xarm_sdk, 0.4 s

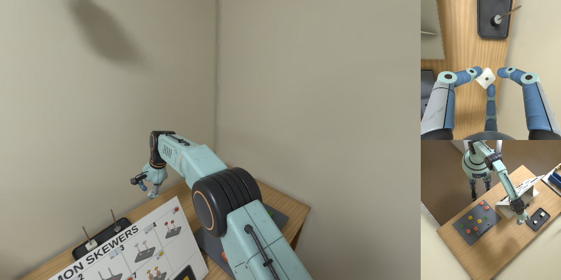R 682 299 203, 19 30 -94, 96 16 24, 33, tips 0 -27 146, 19 11 145, -22 13 146. Base. Camera 58 191 738, 86 -19 -47, -21 -98 0
arm.set_servo_cartesian([681.9, 299.5, 202.5, 165.5, -14.8, 103.5])
arm.set_gripper_position(197)
arm.move_thumb(0.0, -26.5, 145.9)
arm.move_index(18.7, 11.1, 145.1)
arm.move_middle(-21.5, 13.0, 146.1)
base.move(0.0, 0.0, 0.0)

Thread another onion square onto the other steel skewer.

arm.set_servo_cartesian([675.5, 373.4, 197.4, 165.1, -17.9, 87.7])
arm.set_gripper_position(107)
arm.move_thumb(0.0, -22.5, 144.9)
arm.move_index(17.7, 10.1, 145.1)
arm.move_middle(-17.5, 7.0, 144.1)
